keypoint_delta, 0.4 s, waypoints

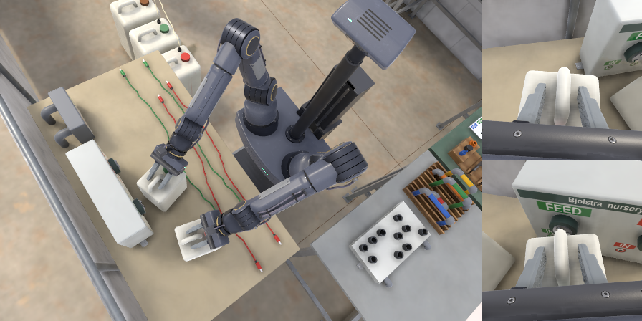R -133 1022 276, -46 64 -61, -80 0 60, 40. L 1 1024 88, -69 68 -25, -35 0 94, 40. Base. Camera 1238, 14 93 33, 99 -15 0

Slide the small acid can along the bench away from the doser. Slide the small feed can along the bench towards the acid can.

R500500500468501523532501475 L500499500515501463487501538 B500500500
